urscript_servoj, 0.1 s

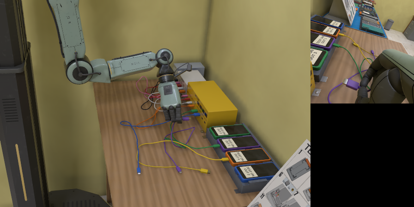R joints -8 0 98 -39 -97 113, 506 -85 61, 28 -5 -96, -26 -97 -2, 0, tips 22 47 129, 25 64 131, 8 52 85, -13 49 75. Torso joints 761. Base. Camera 127 -1262 830, 20 85 -49, 98 -20 5
servoj([-0.1339, -0.0058, 1.7161, -0.6847, -1.6924, 1.9713])
rq_move(255)
set_thumb([0.022, 0.047, 0.129])
set_index([0.025, 0.064, 0.131])
set_middle([0.008, 0.052, 0.085])
set_ring([-0.013, 0.049, 0.075])
set_torso([0.761])
set_base([0.000, 0.000, 0.0000])

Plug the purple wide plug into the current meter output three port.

servoj([-0.2032, -0.0231, 1.7171, -0.6686, -1.6047, 1.9336])
set_thumb([0.023, 0.051, 0.127])
set_index([0.025, 0.061, 0.129])
set_middle([0.008, 0.052, 0.084])
set_base([0.000, 0.000, 0.0001])
